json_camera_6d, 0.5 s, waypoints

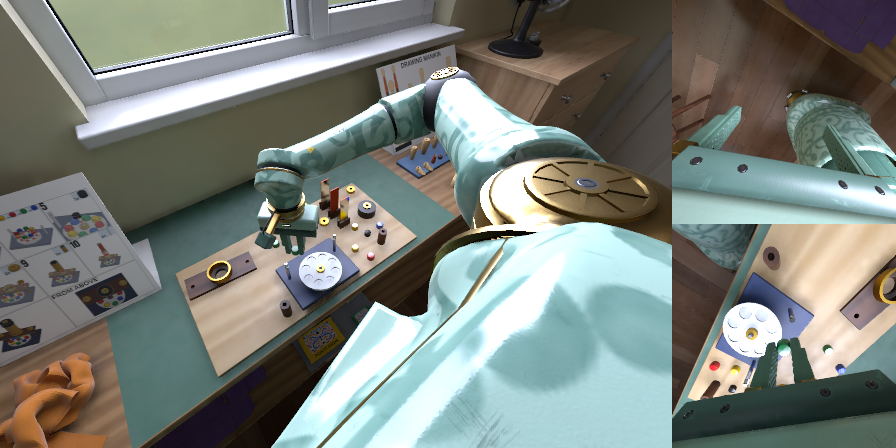R -92 54 596, 0 65 76, -100 -7 6, 19. L -308 589 356, 0 65 76, 61 -60 52, 110. Base. Head -52 49. Camera 1326, 0 -65 -76
{"right": {"position": [-0.092, 0.054, 0.596], "rotation": [-0.097, 0.753, -0.651, -0.995, -0.075, 0.062], "gripper": 0.019}, "left": {"position": [-0.308, 0.589, 0.356], "rotation": [-0.793, -0.463, 0.397, 0.609, -0.602, 0.516], "gripper": 0.110}, "base": [0.000, 0.000, 0.000], "head": [-0.916, 0.862]}

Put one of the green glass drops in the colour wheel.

{"right": {"position": [-0.061, 0.072, 0.638], "rotation": [0.039, 0.756, -0.653, -0.999, 0.028, -0.027], "gripper": 0.013}, "left": {"position": [-0.308, 0.588, 0.356], "rotation": [-0.793, -0.463, 0.397, 0.609, -0.602, 0.516], "gripper": 0.110}, "base": [0.000, 0.001, 0.000], "head": [-0.915, 0.862]}
